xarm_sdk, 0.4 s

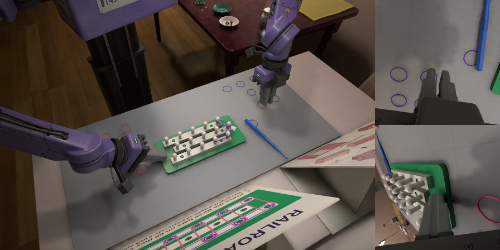R 444 -158 33, 20 76 -62, -15 -61 -78, 0. L 509 208 60, 13 -4 -99, -24 -97 1, 9. Base. Camera 760 -313 612, -48 38 -79, 64 77 -1
right.set_servo_cartesian([443.6, -157.8, 32.5, -128.6, -0.3, -14.5])
right.set_gripper_position(0)
left.set_servo_cartesian([508.9, 208.0, 60.0, 179.6, -8.0, -14.0])
left.set_gripper_position(82)
base.move(0.0, 0.0, 0.0)

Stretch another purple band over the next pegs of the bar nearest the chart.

right.set_servo_cartesian([443.2, -157.3, 22.7, -129.5, 0.0, -14.4])
right.set_gripper_position(2)
left.set_servo_cartesian([505.1, 237.7, 22.9, 179.8, -7.6, -14.0])
left.set_gripper_position(86)
